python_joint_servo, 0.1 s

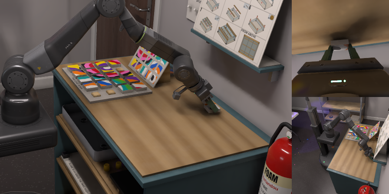R joints 18 55 64 16 22 159, 763 -268 35, 64 -10 -76, 16 99 0, 49. Torso joints 405. Base. Camera -300 -1622 905, 44 78 -45, 89 -45 7
arm.servo_j([0.310, 0.964, 1.113, 0.274, 0.378, 2.773])
arm.gripper.move(0.049)
torso.move(0.405)
base.move(0.000, 0.000, 0.000)

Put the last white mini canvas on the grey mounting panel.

arm.servo_j([0.301, 0.913, 1.134, 0.209, 0.430, 2.771])
arm.gripper.move(0.040)
